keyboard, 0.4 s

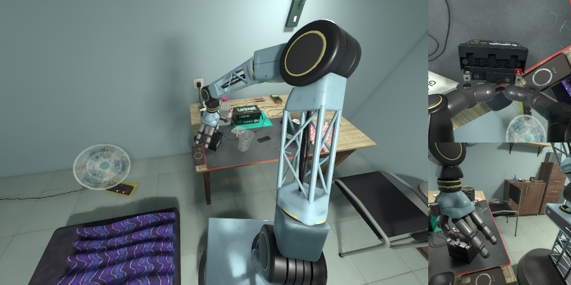R -19 637 647, -3 100 -2, -44 -3 -90, 12, tips 0 -19 157, 30 125 157, 0 17 160, -30 125 157. Base. Head 2 48. Camera 1497, 0 74 67, 100 0 0

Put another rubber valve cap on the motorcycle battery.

> d1 f13 w1 i3 j8
